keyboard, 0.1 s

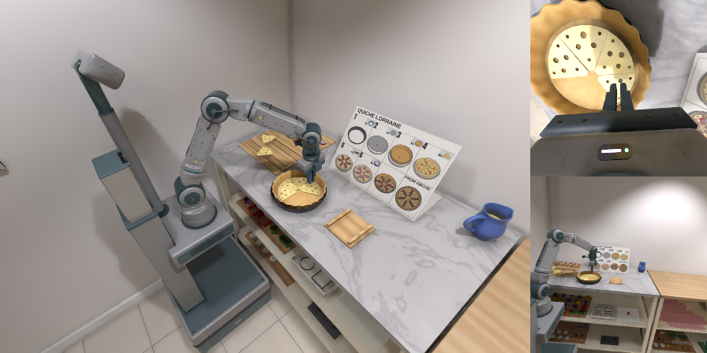R 116 763 837, 0 100 1, 80 0 59, 6. Base. Camera 820, -7 65 75, 99 10 0

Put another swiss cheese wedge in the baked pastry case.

> a9 r3 w20 z36
